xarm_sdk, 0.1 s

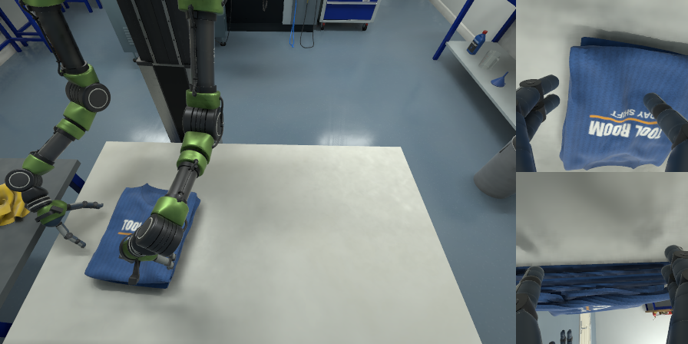R 466 -216 841, -7 62 -78, -100 -10 1, 126, tips 0 -75 146, 12 74 147, -12 74 147. L 593 95 942, 0 -12 -99, 7 -99 12, 92, tips 0 55 145, 12 -54 147, -12 -54 147. Base. Camera 766 426 1677, -58 -6 -81, -11 99 0
right.set_servo_cartesian([466.1, -216.0, 841.1, 179.3, 38.3, -84.9])
right.set_gripper_position(850)
right.move_thumb(0.0, -74.6, 145.6)
right.move_index(11.5, 74.3, 146.7)
right.move_middle(-11.5, 73.9, 146.6)
left.set_servo_cartesian([592.9, 95.5, 942.0, 173.2, 0.5, 4.1])
left.set_gripper_position(621)
left.move_thumb(0.0, 55.0, 145.5)
left.move_index(11.5, -53.9, 146.8)
left.move_middle(-11.5, -54.4, 146.8)
base.move(0.0, 0.0, 0.0)

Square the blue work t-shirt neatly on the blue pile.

right.set_servo_cartesian([466.1, -216.1, 841.1, 179.3, 38.3, -84.9])
right.move_thumb(0.0, -74.9, 145.5)
right.move_index(11.5, 74.2, 146.7)
right.move_middle(-11.5, 74.3, 146.4)
left.set_servo_cartesian([595.3, 94.3, 919.6, 176.8, 0.1, 2.3])
left.set_gripper_position(489)
left.move_thumb(0.0, 43.2, 145.5)
left.move_index(11.5, -42.5, 146.8)
left.move_middle(-11.5, -43.0, 146.8)
base.move(0.1, 0.0, 0.0)
